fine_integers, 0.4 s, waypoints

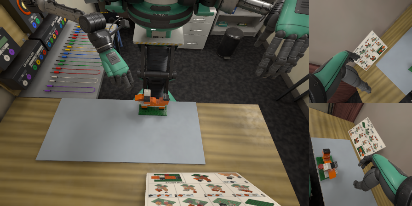R 402 -137 286, 2 -1 -100, 76 65 1, 51, tips 14 14 124, 23 79 125, 6 79 125, -10 40 66, -22 39 60. L 458 261 486, 0 0 -100, -97 25 0, 96, tips 15 12 123, 21 -106 124, 4 -106 125, -13 -107 122, -28 -104 102. Base. Camera 773 -18 739, -53 1 -85, -3 100 3
40211,-13671,28628,13118,28303,-51,5061,1433,1379,12390,2337,7945,12513,615,7936,12534,-982,3989,6608,-2151,3873,5966,45794,26149,48596,19167,-24865,41,9600,1511,1200,12309,2106,-10569,12422,399,-10624,12529,-1252,-10687,12155,-2813,-10441,10220,0,0,0

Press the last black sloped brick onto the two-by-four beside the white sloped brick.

40448,-14329,29222,13134,28266,-84,5077,1424,1343,12371,2335,7960,12513,603,7915,12555,-986,3980,6610,-2127,3872,5967,45775,26142,48577,19161,-24875,10,9600,1511,1201,12308,2106,-10569,12422,399,-10624,12529,-1252,-10687,12155,-2813,-10441,10220,-5,4,0
